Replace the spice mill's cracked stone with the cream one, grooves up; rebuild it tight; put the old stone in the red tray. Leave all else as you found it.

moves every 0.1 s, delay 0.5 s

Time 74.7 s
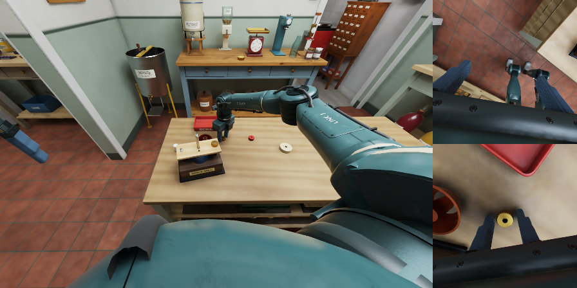C546 R506632387500600500570501572038e550551333 L391561293500600500592500539110e366518222 E477546

R492465467499547500500e517473496
R491464465499548500500
R491464465499547500500
R492465465499547500500
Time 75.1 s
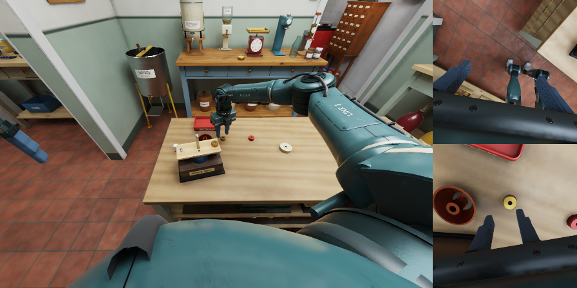C546 R505620382500600500590500544038e555543333 L391561293500600500592500539110e366519222 E477546

R492466466499547500500
R491468467499548500500
R492475470499548500500e500479495
R493484474499546500500
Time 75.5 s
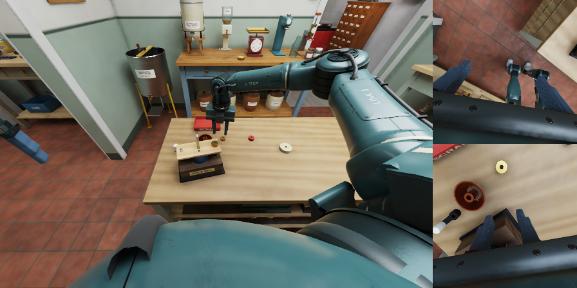C546 R501605368499600501597501476038e563531331 L390561293500600500592500539110e366519222 E477546

R495495482499537500500
R497504491499525500500
R499505497499513500500
R500503499
